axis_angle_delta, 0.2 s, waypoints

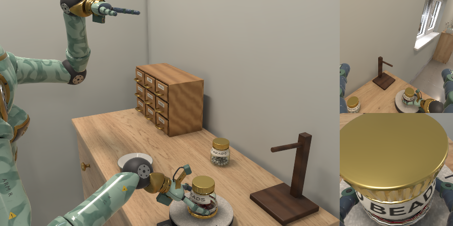R 449 -280 57, 81 -22 -55, -26 -97 0, 62, tips 0 -37 96, 0 36 97. L 385 -4 461, 58 -81 -12, -81 -59 4, 83, tips 0 50 96, 0 -49 97. Camera 107 -806 520, 42 83 -36, 89 -45 0

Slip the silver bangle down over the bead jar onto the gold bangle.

right position: 0.0 0.0 -0.7; gripper: 4.8; thumb: 0.0 3.4 -0.7; index: 0.0 -4.7 -1.8
left position: 0.0 0.1 0.0
